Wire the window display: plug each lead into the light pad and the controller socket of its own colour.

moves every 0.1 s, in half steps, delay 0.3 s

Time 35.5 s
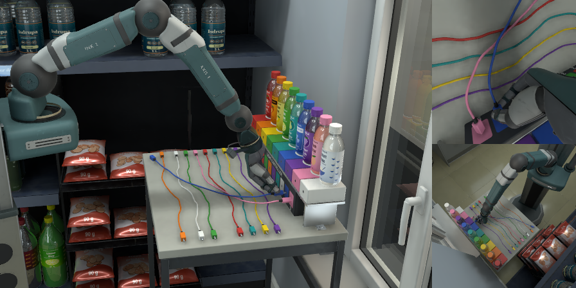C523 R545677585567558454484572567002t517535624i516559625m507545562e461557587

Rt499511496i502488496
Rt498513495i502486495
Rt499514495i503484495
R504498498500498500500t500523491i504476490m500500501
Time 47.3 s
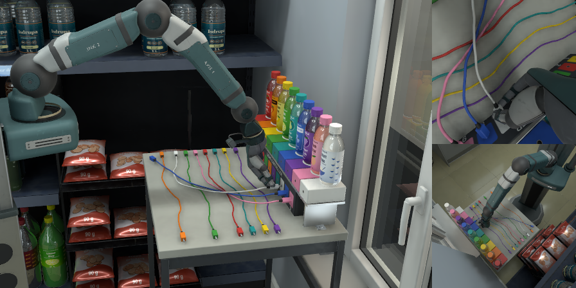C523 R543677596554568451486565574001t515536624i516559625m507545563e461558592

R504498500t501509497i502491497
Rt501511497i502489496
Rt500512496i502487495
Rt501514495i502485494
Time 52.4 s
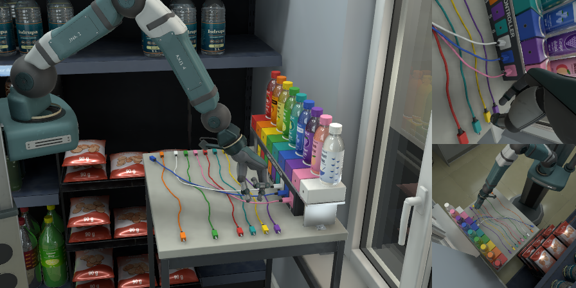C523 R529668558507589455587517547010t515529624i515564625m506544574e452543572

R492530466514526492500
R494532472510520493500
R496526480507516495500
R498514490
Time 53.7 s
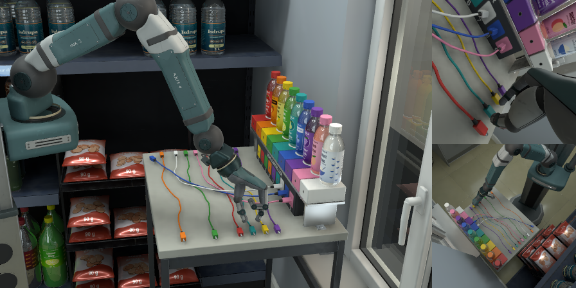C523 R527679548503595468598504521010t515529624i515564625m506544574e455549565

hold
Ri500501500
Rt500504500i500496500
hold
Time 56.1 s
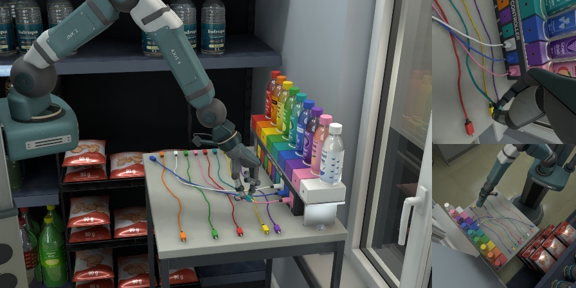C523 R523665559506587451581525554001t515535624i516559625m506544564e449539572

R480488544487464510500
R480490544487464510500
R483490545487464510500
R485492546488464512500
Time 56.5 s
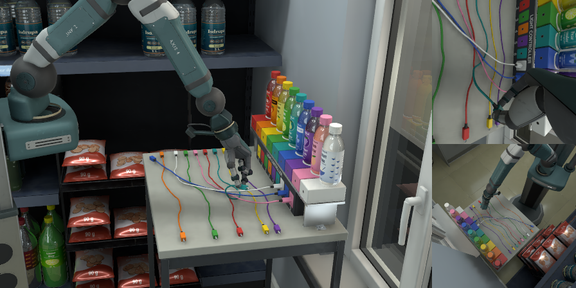C523 R519662567512583445562537569002t515535624i516559625m506545563e446536577

R490496546487462510500
R492498547489462509500
R495502548489464509500
R500506550489462509500
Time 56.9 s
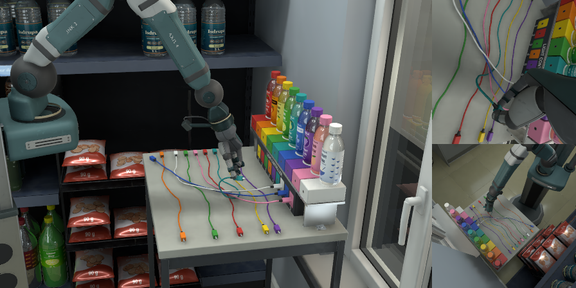C523 R516660576521579442539548579002t515535624i516559625m506545563e444533581

R511516554491462509500
R524528559491462509500
R537538564491464509500t502509497i501490496
R548544564492466508500t502511497i502488496
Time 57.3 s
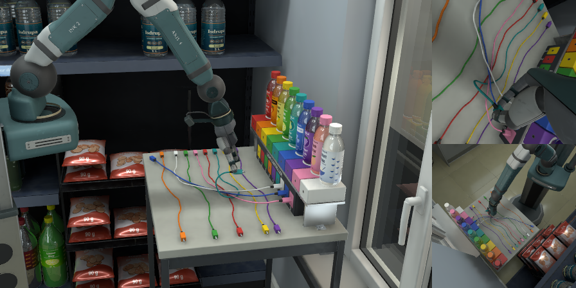C523 R516661586532576443514556582002t515535624i516559625m506545563e444534586

R548542555493472505500t502513496i502487495
R545536543496480502500t502515495i502485495
R543530529498488501500t502517494i502483494
R546526521t503518493i503483493
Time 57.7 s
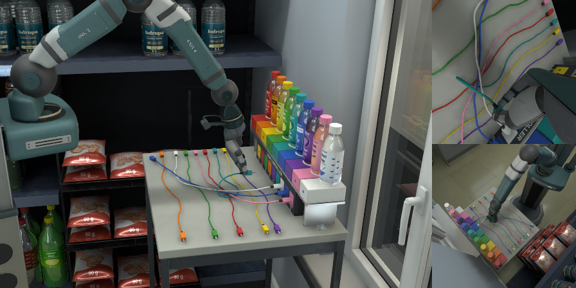C523 R525668598541574447490561579002t516535624i516558625m506545563e451543593

R546524515500498500500
R542522512
R529516507
R514506502
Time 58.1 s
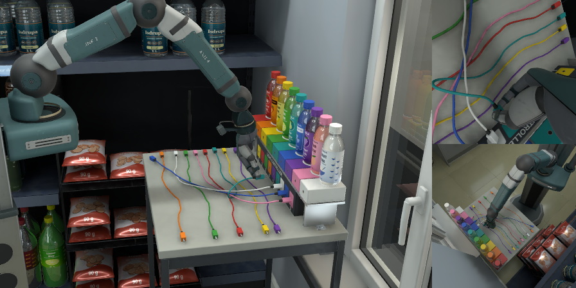C523 R534674604544574449484562577001t516536624i516558625m506545563e457553596

Rt502514495i503485494
Rt501508498i501491497
Rt501506498i501493497
hold
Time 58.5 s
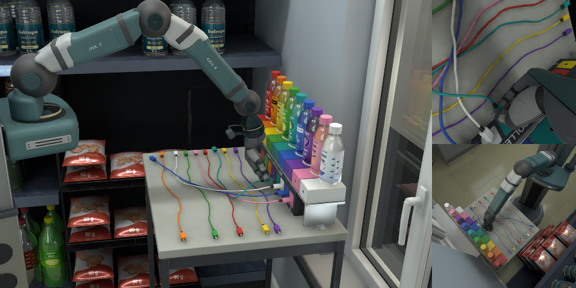C523 R539677605544574449484562577001t516536624i516558625m506545563e460560597

Ri501493498
R503500501
R506502504501504502500
R509502505503506501500
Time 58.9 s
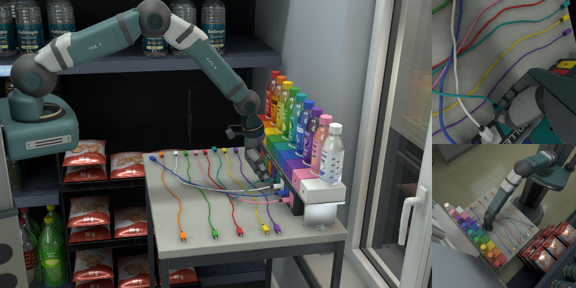C523 R539677605545574449484562577002t516535624i516558625m506545563e460559597

R511502504
R510500502500502500500
R510500502
R510498502
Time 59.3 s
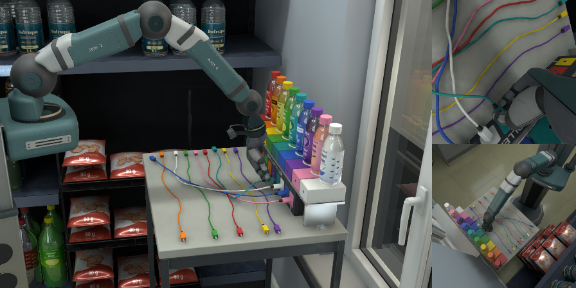C523 R541677606543574449486562577002t516535624i516558625m506545563e461561597

Rt501509498i501491497
Rt501511497i502489496
R504500500t500513496i502487495
Rt500515495i502485494
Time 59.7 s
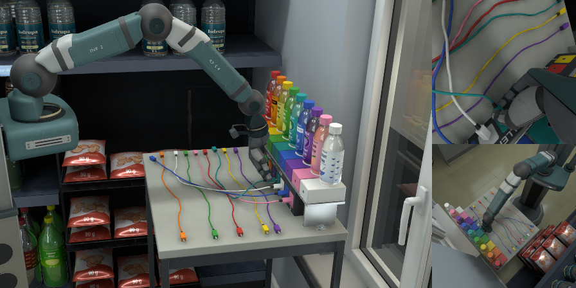C523 R542677606542575449486562578002t517535624i516558625m506545563e461562597

Rt501522491i504478490
R504500500499496498500t502530486i506471485
R506500499497494499500
R508498499t502530486i506470485
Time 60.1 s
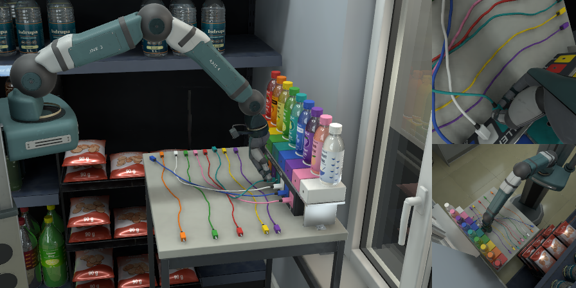C523 R542677606542575449486562578001t517535624i516558625m506545563e462562598

R511498500500498500500
R513498501
R518498501
R520500500
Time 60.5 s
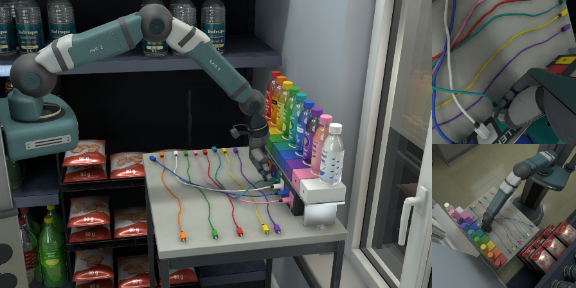C523 R542677606544574449484562577000t518536624i516558625m506545563e462563597

R522498501
R524496500
R524496500
R523498498
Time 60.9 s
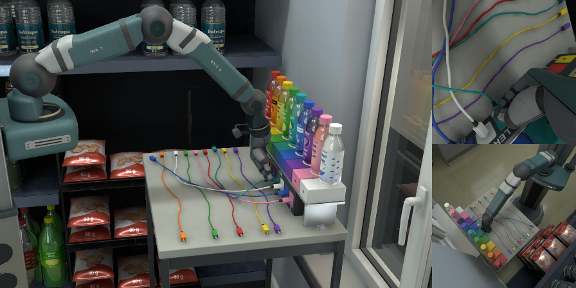C523 R543677606543574449483562577000t520537623i516558625m506545563e462564598

hold
hold
hold
R517498495499494498500
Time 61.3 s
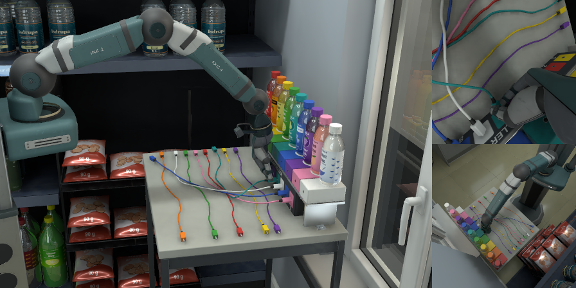C523 R545677607543574449483562576000t524539623i516559626m506545563e463565598

R516498493495482502500
R518498492493476505500
R519498494496484502500
R521498493499494498500
R522498495
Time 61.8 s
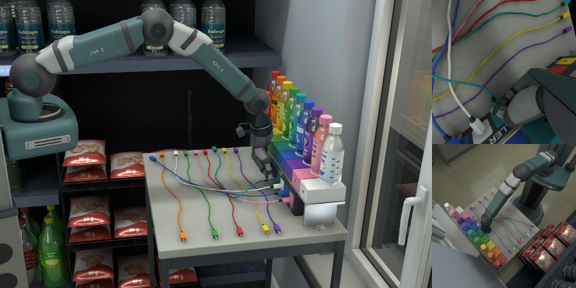C523 R545677607545574451475564573000t524540622i516560626m506545563e463566598

R524498494
R524498496
R524498496
R524498496
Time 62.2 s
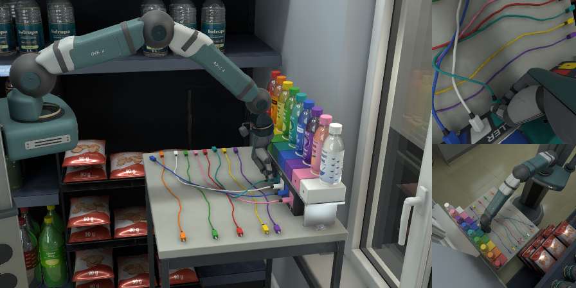C523 R545677607547574452471564571000t526542622i516561626m506545563e463567598

R524498496
hold
hold
hold
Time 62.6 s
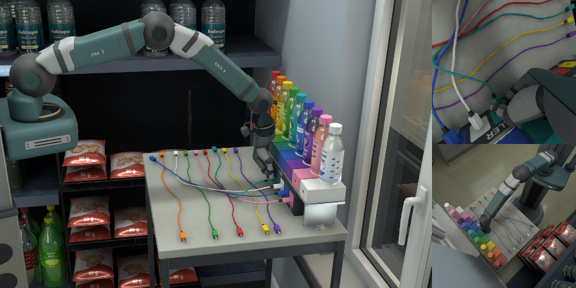C523 R546677607546574452471564571000t527543621i516561626m506545563e464568598

R513500501506512489500
R506500504509520481500t495517492i505474488
R501500502508516483500t498506498i502491497
R499500503t500499500i500501500
Rt500497500i500503500
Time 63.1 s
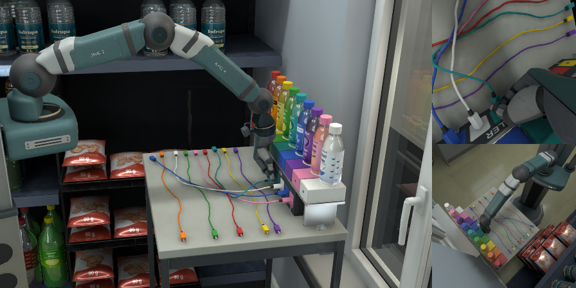C523 R547677607546574451474564572000t527543621i516561626m506545563e463567598

R498496501t499496500i499505500
R490488507t493492501m500499505
R481480513500498500500t489490502i499502499m500499504
R479476516500496500500t488491502i500499499m500499508
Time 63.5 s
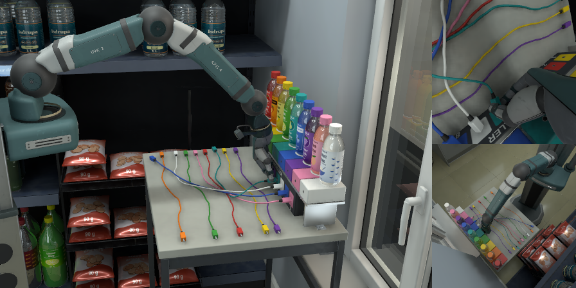C523 R546677607548572451484563576000t528540622i515563626m506545563e462564598

R480476515500496500500t493495501m500500504
R489486509t497499501
Rm500500502
hold
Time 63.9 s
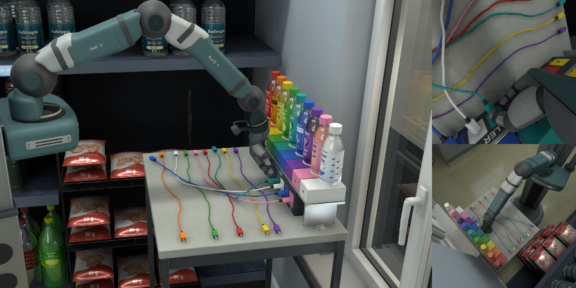C523 R543674609549572451483563576009t518531624i515566625m507544567e460560599

R499500498m500500502
R499500498m500500502
Rm500500502
Rm500500502
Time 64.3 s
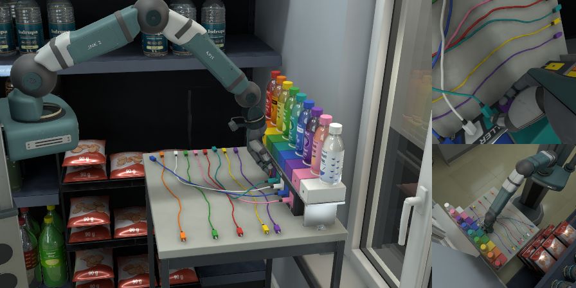C523 R542672611549572452482563576010t516529625i515565625m507544571e459558599

R498504496m500500502
R495512489499500498500
R492520482500498496500
R490524478499498494500
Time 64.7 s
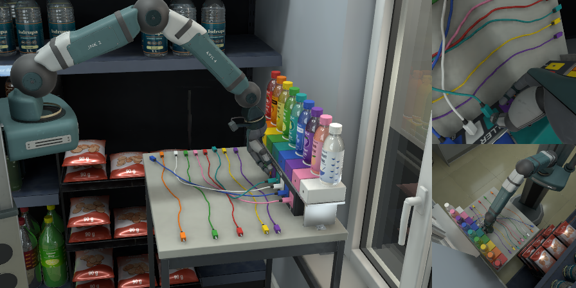C523 R542672610549572452482563576010t516529625i515565625m507543573e459558599

R489522481
R490522483500500496500
R494516485
hold
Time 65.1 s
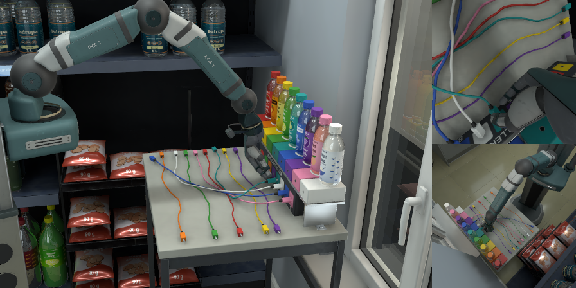C523 R541675607552571452483563576010t516529625i515565625m507543574e459558598

hold
hold
Rt499505500i500496500
R500500500
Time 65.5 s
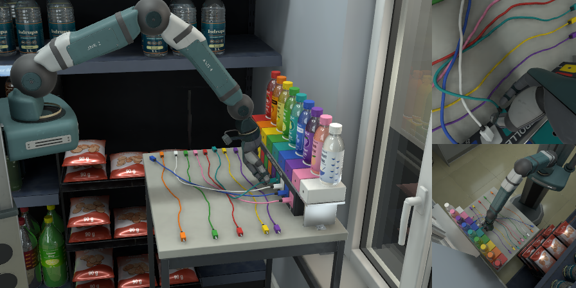C523 R539678604553570452484564576010t516529625i515565625m507543574e460558597

Rt500505500i501496500
Rt500505500i500495500
Rt500505500i500496500
Rt500505500i500496500
Rt500505500i501495500
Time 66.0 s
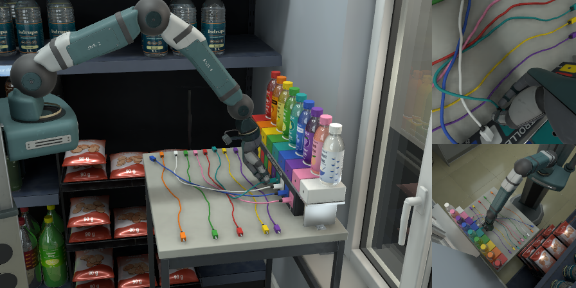C523 R539678605553570452484564576003t515534625i516561625m507543574e460558597

Rt500500499i501495500
Rt500504498i501496499
Rt501513496i502489496m500500498
Rt501520493i502484493m500500497
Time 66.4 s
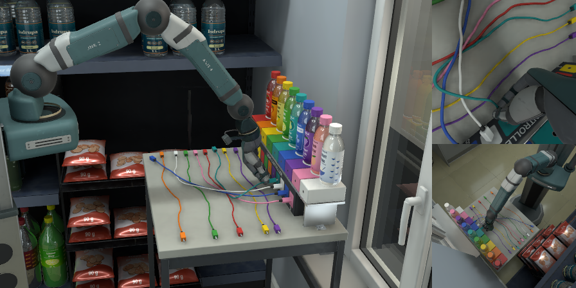C523 R539678604553570452484564576000t515538625i516557626m507543574e460558597

Rt501514496i502489496
Rt500511497i501491497m500500497
Rm500500497
Rm500500497
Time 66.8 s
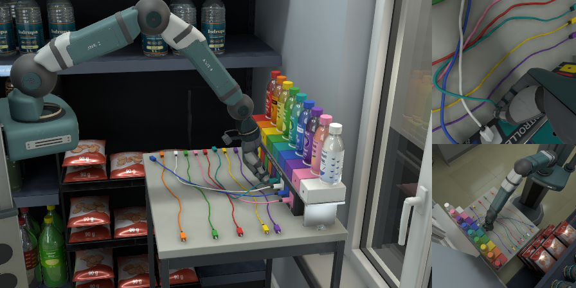C523 R539678604553570452484564576000t516540624i516556625m507544572e460558597

Ri502490497m500500497
hold
Rm500500497
hold
R505498502t501515495i502486495m500500497
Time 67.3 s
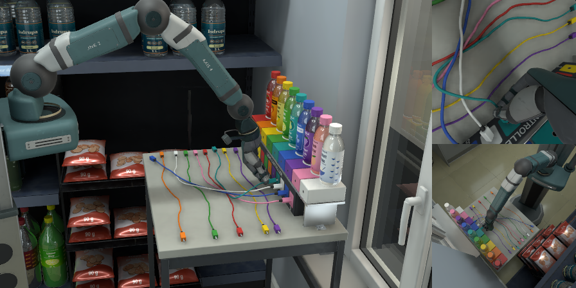C523 R539678604553570452484564576000t516540625i516556626m507544568e460558597

R511494504t501516494i502485494m500500497
R513494505t501518493i503483493m500501498
R513494505t500521491i503480491m500501498
Rt500524490i503477490
Rt500527488i502474487
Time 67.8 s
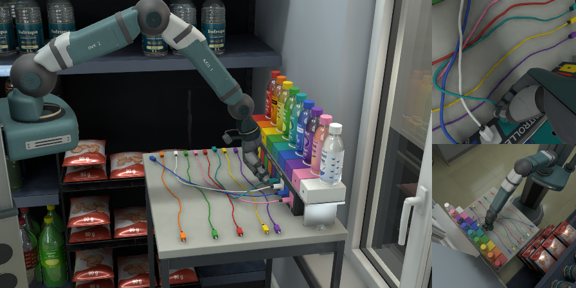C523 R540678605553570452484564576000t517540625i517556626m507544564e460558597

Rt500529486i501472485
Rt500532484i503469483
Rt501528485i505472484
Rt501529485
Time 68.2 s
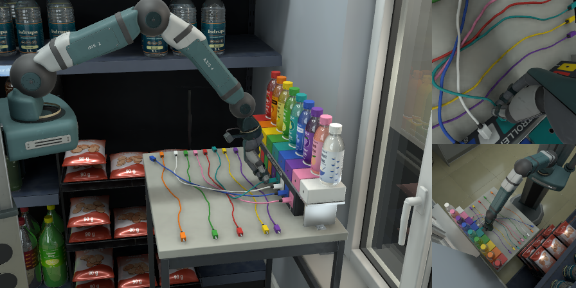C523 R540677605552570452484564576000t519541625i519556626m507545563e460558597

R511496504501498497500
R512494508
R513492510501498497500
hold
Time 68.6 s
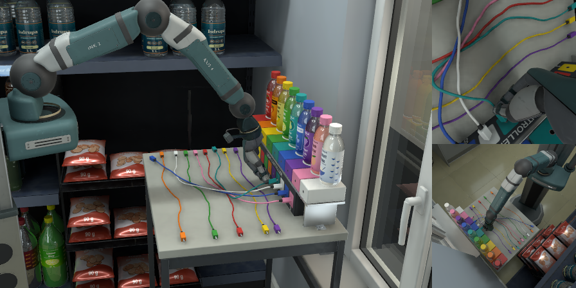C523 R540678605552570452484564575000t519544624i517554625m507545563e460559597

hold
R512496503
hold
hold
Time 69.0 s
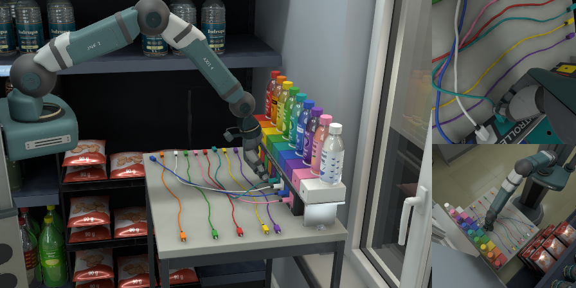C523 R540677606552570452483564575000t520544624i517554625m507545563e460558597

R514492502
R516488502
R516488502
hold
hold
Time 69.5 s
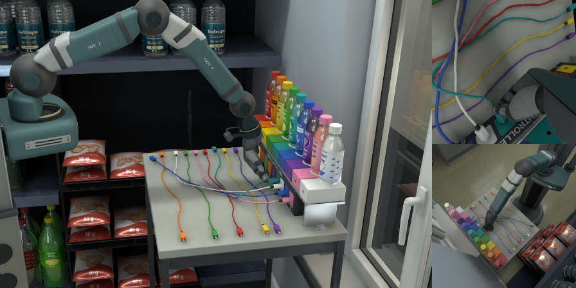C523 R540677606552571452483564575000t520544624i517554625m507545563e460558597

hold
R517494499
R521492497
hold
hold
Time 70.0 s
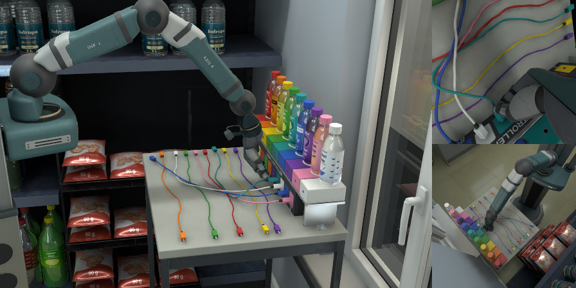C523 R540676606552571452483564575000t520544624i517554625m507545563e460558597

hold
hold
R507508495t500524487i504474486m500500501
R501516493t499509495i502488494m500500504
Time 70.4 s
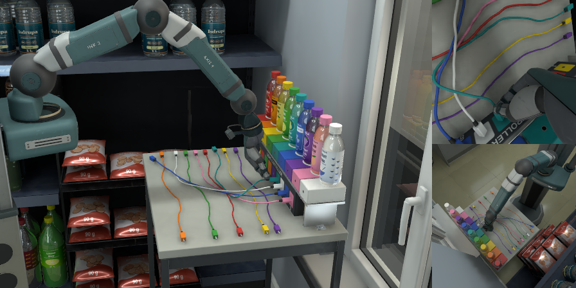C523 R541675606553570452483564575000t519544624i517554625m507545563e460558597

R499516492t497491500i499504499m499499509
R498506496t497486500i498511500m499498508
R488492503t497484501i497513501m500499508
R476476511t498485501i498510501m500499503
R462464499504508498500t499494501i499503501m500500502
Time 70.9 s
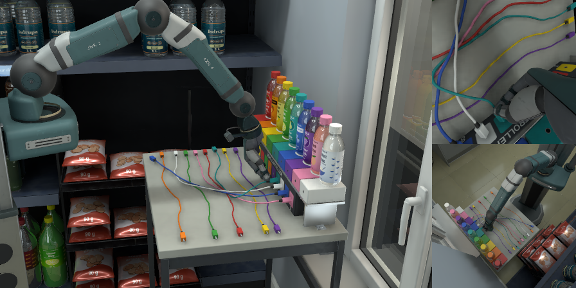C523 R541677606554570452484564575000t517542623i517554624m507544566e460558597

R459464477507520497500t501500500
R466470458509530496500i500499500m500501501
R474478450511534495500t500502500
R482486449512536497500t500501500
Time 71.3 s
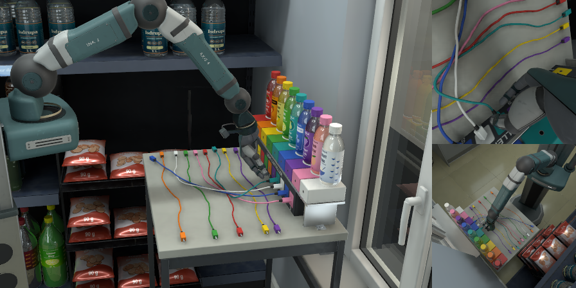C523 R536673606553570452485563576013t514526624i515565625m506543573e457553597

R492490451512536497500
R499494452513536494500
R501496454513536494500
R504498455513536494500
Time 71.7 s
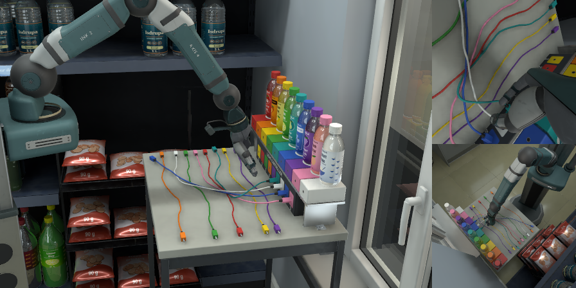C523 R530668597544572447505557582011t515528624i515565625m506544574e453545592

R506496454513536494500
R508498455513536494500
R508498455515536494500
R509498457515536494500
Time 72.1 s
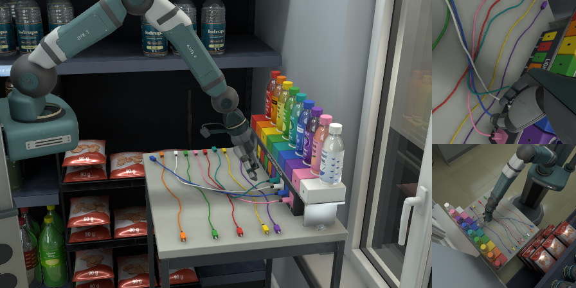C523 R529668588532576444529549582011t515529624i515565625m506544574e452544588

R507498456515536494500
R507498457515534494500
R508498455514534492500
R508500455514534492500
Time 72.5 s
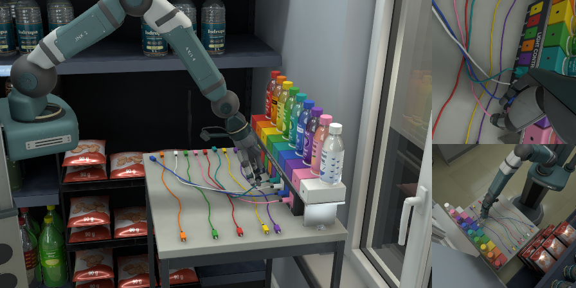C523 R531667579521581445551539576011t515529624i515565625m506544574e453543583

R508500455514534492500
R511502456516534493500
R511502456516534491500
R511504456516534491500
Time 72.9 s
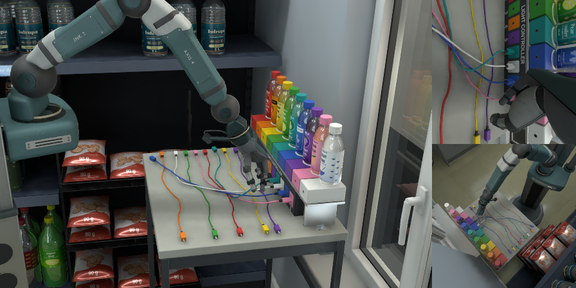C523 R532667570512585449570529565011t515529624i515565625m506544574e453544578

R512506458514532492500
R513508461514530492500
R517512464514528492500
R526522465514526492500
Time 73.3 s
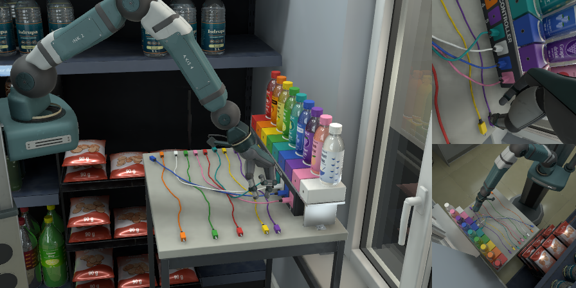C523 R534668562506590457586518548011t515529624i515565625m506544574e454545573

R532530468512524493500
R533532475510520493500
R526526480508514494500
R515514489505508496500
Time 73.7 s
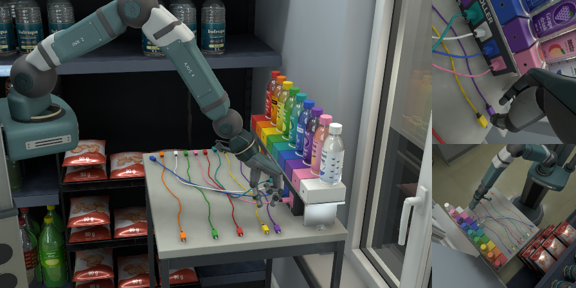C523 R538671555503594465595509531011t515529624i515565625m506544574e456549569

hold
hold
hold
R503518501502502499500
